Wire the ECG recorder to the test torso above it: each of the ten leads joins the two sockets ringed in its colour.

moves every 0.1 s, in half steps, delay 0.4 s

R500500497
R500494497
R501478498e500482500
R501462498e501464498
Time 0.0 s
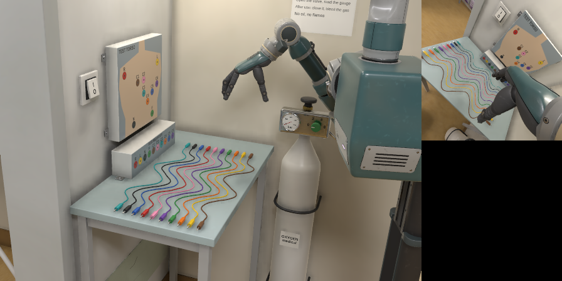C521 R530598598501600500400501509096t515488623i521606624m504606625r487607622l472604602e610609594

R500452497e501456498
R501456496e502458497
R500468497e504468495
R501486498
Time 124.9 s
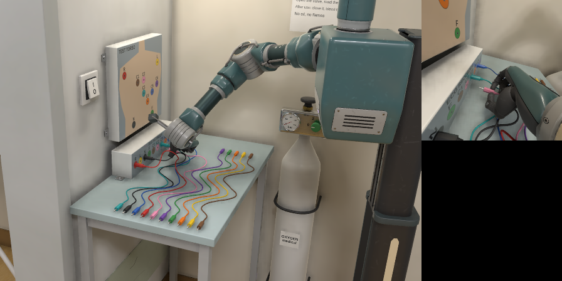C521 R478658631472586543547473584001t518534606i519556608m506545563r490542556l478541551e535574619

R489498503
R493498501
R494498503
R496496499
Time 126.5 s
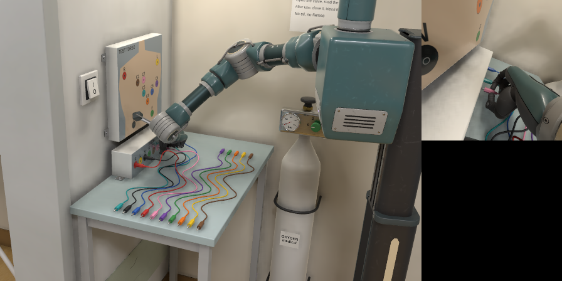C521 R470657634483590539542471586000t517535606i519556608m506545563r490542556l478542551e529573616

Rt502512493
R497498497t503512493
Rt504515491i502484489
R497498497499498501500t505523484i504477482m500500501
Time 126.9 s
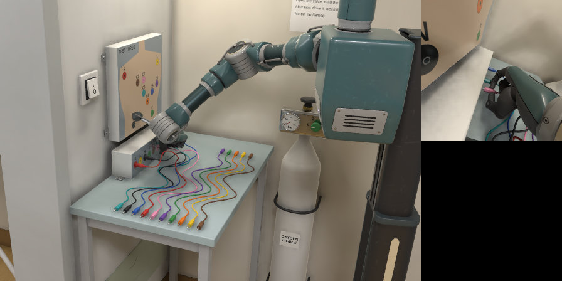C521 R470657634483590539542471586000t517535605i521556608m506545562r490543556l478542551e529573615

R497498497500496503500t505524483i504476481
Rt506526481i506475480
R497496500501496501500
R493496499501494501500m500500499
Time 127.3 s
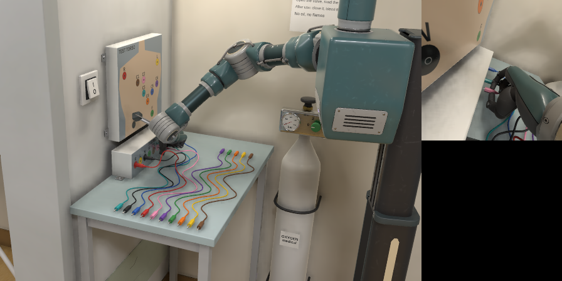C521 R470657634483590539542471586000t516535605i519555607m506545562r490543556l478542551e529573615

R490496501
R486496503500498503500
R484496501
R484494501
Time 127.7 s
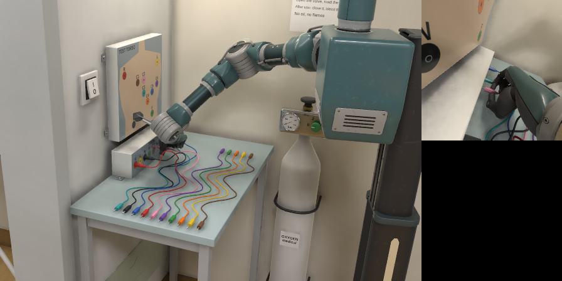C521 R470657634481590538540471587000t516536605i519556608m506545563r490543556l478542551e530573616

R482494501
R479494504
R476494504
R476494504
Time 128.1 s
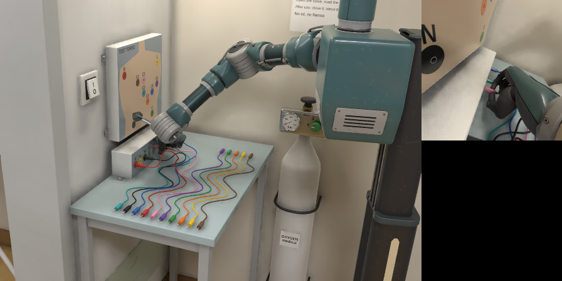C521 R469657634480590538539472588000t516536605i519556608m506545562r490543556l478542551e529573616

R479494504
R480492503
hold
hold
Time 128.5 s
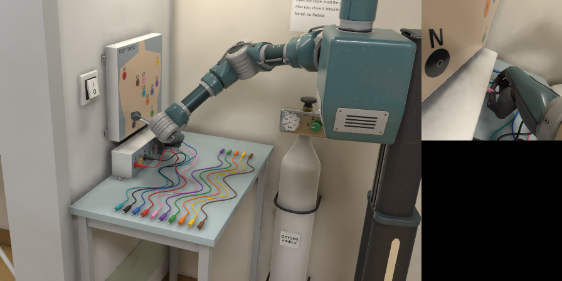C521 R467657635480590538539472588000t515537605i519556608m506545562r490543556l478542551e529573615

R494496500t507525482i507473478
R504498499500500500500t505520488i505478485
R506498497t502507496i502492496
Rt499500500i500501500
Rt500499500
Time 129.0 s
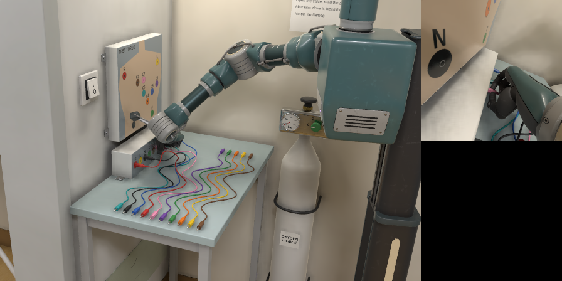C521 R467657635480590538539472588000t514537605i519556608m506545562r490543556l478542551e528574614

Rt500498500i500501500
Rt500497499i500501499
Rt500494500i499505499m500500502r500499501l500499501
Rt502494501i499507499m500499506r500499504l500500503
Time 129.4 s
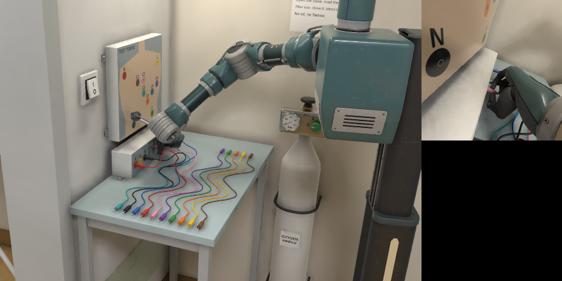C521 R467657635480590538539472588001t514536606i519558609m506545562r490543556l478542551e529573615

Rt503497501m500499508l500499504
Ri500502500m500499507r500499507l501498506
R503496497m500500505
R506492494m500500504r500499504l500500502
R509484492r500500502l500500502
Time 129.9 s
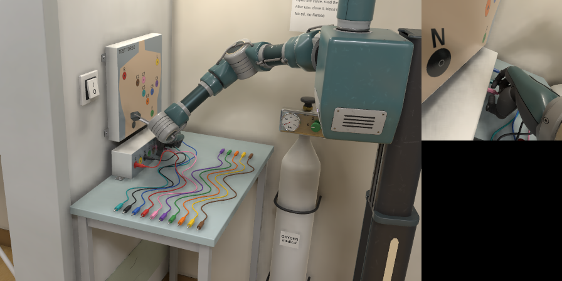C521 R467657635480590538539472588009t515530605i518563608m506544565r490542558l478541552e529573615

R511474489
R513470487500502500500r500500501
R517476489500508500500
R518486490500514503500e497492500
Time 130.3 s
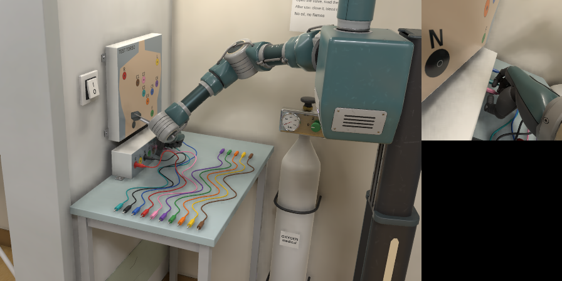C521 R468657634480590538539472588010t517529606i518565608m506543573r490540565l478540558e529573616

R524490493499522507500
R531488495497530508500
R541488499496536507500
R544488502497538508500
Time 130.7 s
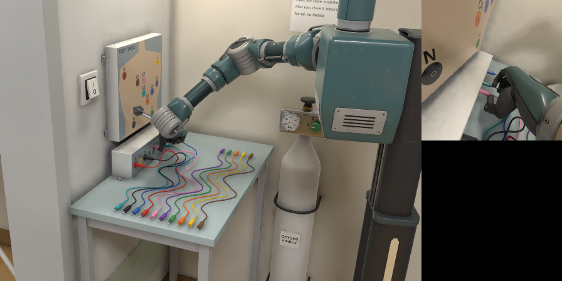C521 R470652632481590538541472587010t517529606i518565608m506543574r490540566l478540559e531570618

R544488505496538510500
R542490506496538510500t500497501i499503500
R542490509496538510500t500491501i499508500
R544492510497538508500t498487502i498513500
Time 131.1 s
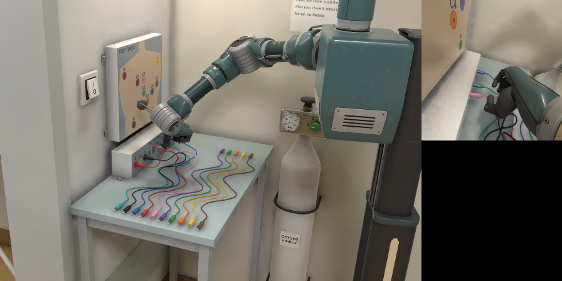C521 R476650632484590540559476577010t517529606i518565608m506543574r490540566l478540559e532570619

R544492513497538508500t497484509i498516509
R542492515496538510500t498485514i499514516
R541492516496538510500t500490513i500507513
R542494517496538510500i500505506
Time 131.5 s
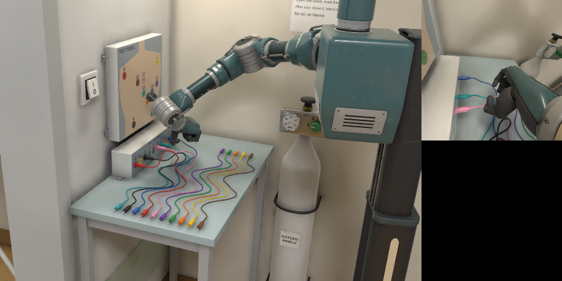C521 R485648633488590542579483559015t517525607i517569608m506543574r490540566l478540559e536570621

R541494519496538510500i500502502
R539494520496538510500t500498501
R539496520497538508500
R538498522497538508500
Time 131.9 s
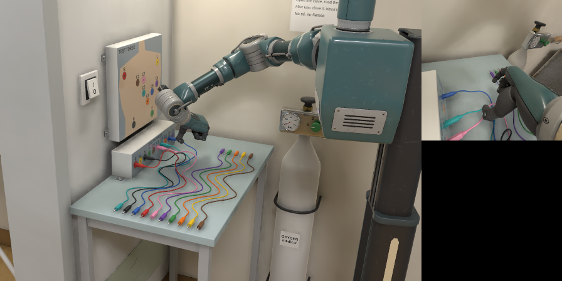C521 R494647637493591542593490536044t515506621i515587623m506543574r490540566l478540559e541569625

R535498524496536510500
R534498526496536510500
R531500526497534508500
R522502523497530508500
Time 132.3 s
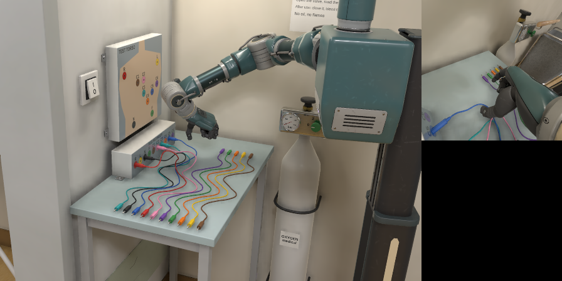C521 R502646641498591540600498509047t515504624i515590625m506543574r490540566l478540559e548569628

R515502519499524507500
R511500514499518504500
R507500510497512503500
R504500507499508501500
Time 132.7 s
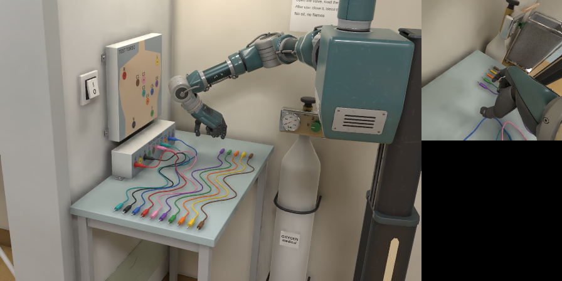C521 R509646646502592538599504484048t515504624i515590625m506543574r490540566l478540559e554568630

hold
R501500499
R501500499501500501500
hold
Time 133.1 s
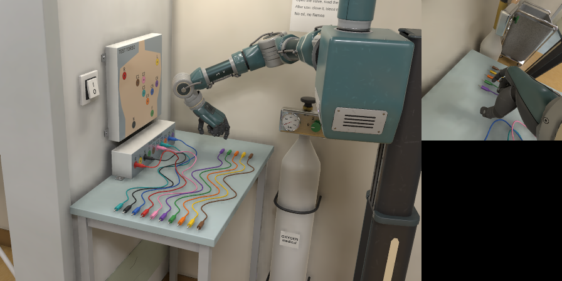C521 R511647650504593536595508470048t515504624i515590625m506543574r490540566l478540559e556567631

R503498497
hold
hold
R501506499
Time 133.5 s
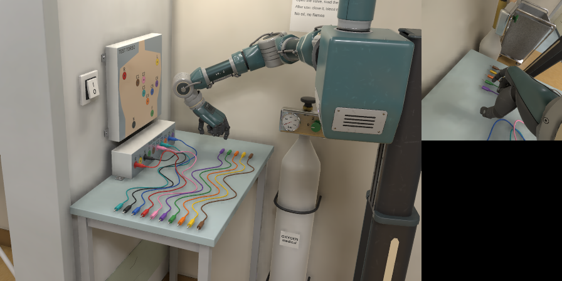C521 R511647651504593536594508468048t515504623i515590625m506543574r490540566l478540559e556568631

R501514499500502500500
R501524499
R501530499499504501500
R503534500
R501536499500502500500
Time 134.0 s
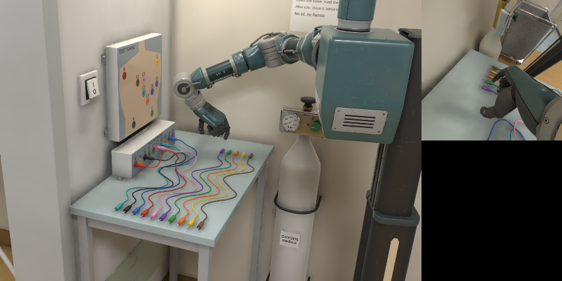C521 R511647651504593536594509468048t515504623i515590625m506543574r490540566l478540559e556568631

R501530499500502500500
R501522499
R501512499
R503508497
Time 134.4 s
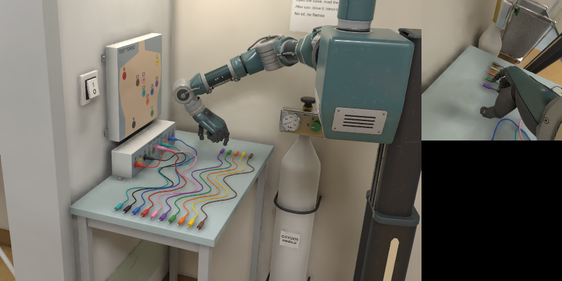C521 R511653651504593536594509466048t515504624i515590625m506543574r490540566l478540559e554570630

hold
hold
Rt500501499i500497496
R501498499t500505498i500497499
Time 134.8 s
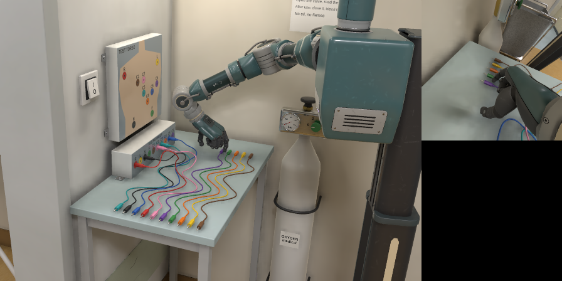C521 R511659651505593535593508465048t515504623i515590625m506543574r490540566l478540559e552573628

Rt501514500i501488500m500500498r500500498l501500499
Rt500501497i500500498m500501500r500499500l501500500
Rt500502501i500497499m500500499r500500499l501500500
Rt500500501i500499499m500500499r500500499l500500499
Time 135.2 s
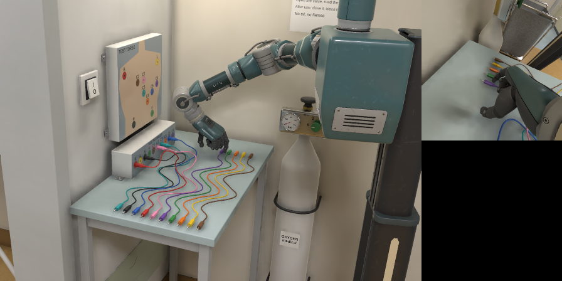C521 R512659651505593535593509465047t515504623i515589625m506543574r490540566l478540559e552573628

R500500497t500505499i500494498m500500497r500500498l500500497
R500504500t500498494i500502494m500500501r500500501l500499501
R501508501t499496493i499503492
R503510503500500497500t499497494i499502493l500500502
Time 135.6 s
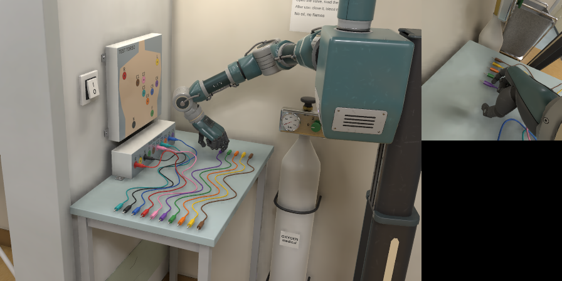C521 R511659651505593535593509465038t516510622i516583622m506544573r490540565l479539559e552573628

R503512503499500496500t500503491i500498492m500500501
R503512500497500494500t501505492i501497494
R503512500497500494500t500507497i501495498l500500499
R503510500497500494500t501516497i502485496m500500497r500500498l500500498
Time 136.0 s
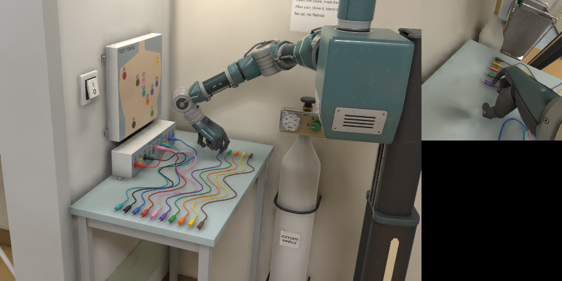C521 R511660652505593535593509465037t515511618i515581616m506544573r490540565l479539559e552574628

R503508500497500494500t501519495i503482493r500500497l501500497
R503504500500500494500t503524488i504479488m500500497r500500497
R501502499499500496500t500489499i499507502m500500503r500500502l500500502
Rt500486502i498512506
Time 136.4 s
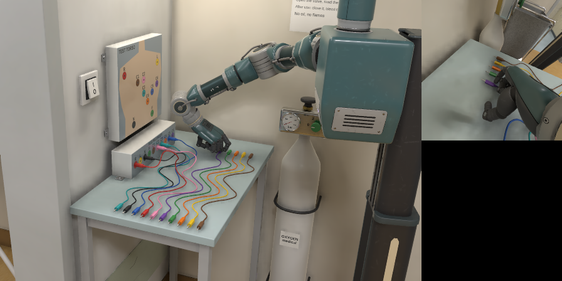C521 R512663653508594534594504465031t516515609i516578608m506543574r490540566l478539559e549576626

Rt499486504i497514507m500500502r500500502l500500502
Ri498508505m500500501r500500501
Ri499503502
Rt500504500
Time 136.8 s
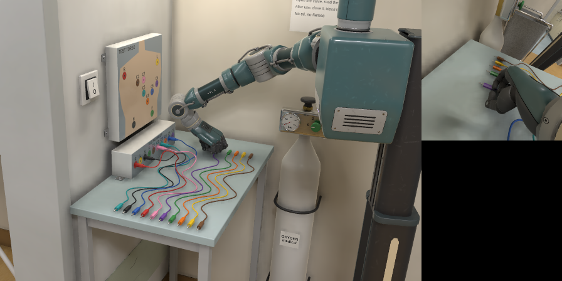C521 R512665653512594533594500465001t517535603i519559601m506543572r490540564l479539557e546578625

Rt500505500i500499499
hold
Rt501502500
Rt500499499i500497499m500500499
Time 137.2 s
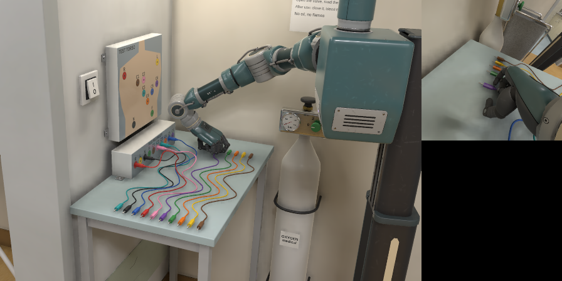C521 R512665653512594532594500465022t517521607i516573608m506543575r490540566l479539559e546578624

Rt501508497i502488496m500500497r500501498l500500498
Rt500501500i500496500m500500499r500501500l501500500
Rt501506499i501494499r500500499
Rt501514495i502488495m500500498r500500497l500501498
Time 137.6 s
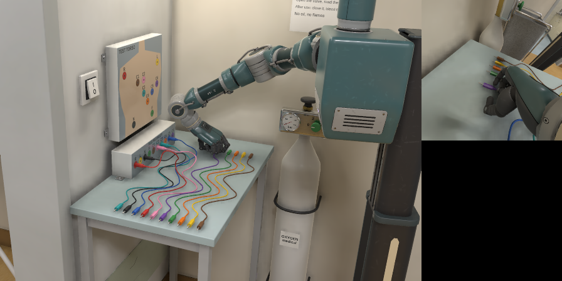C521 R512665653512594532594500465017t517526607i517573608m506543575r490540566l479539559e546578624

Rt500498500i500499500m500500501r500500501l500500501
Rt500492502i499506503
Rr500500502l500500502
Ri499505502
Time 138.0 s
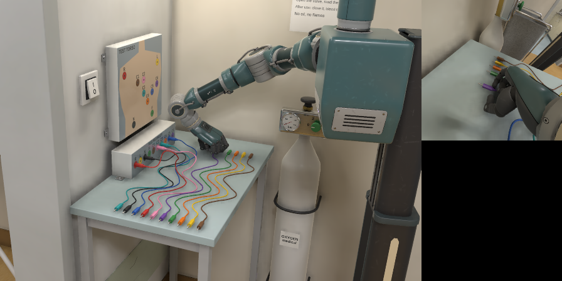C521 R512665653512594532594500465010t517529605i518565606m506543573r490541565l479539559e546578624

hold
R501498499501500499500
R503498503t499500500
R504498507
